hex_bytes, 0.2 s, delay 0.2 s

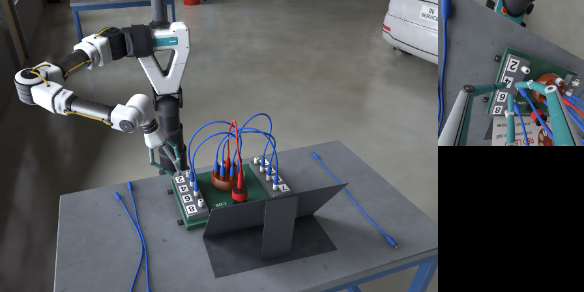R -167 804 1080, 36 93 4, 93 -36 10, 24, tips 0 -18 200, 16 9 199, -16 9 200. Base. Camera 935, 0 54 84, 100 1 0

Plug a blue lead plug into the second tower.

88269B8418949636FADCB800800800800800800800800800800800800
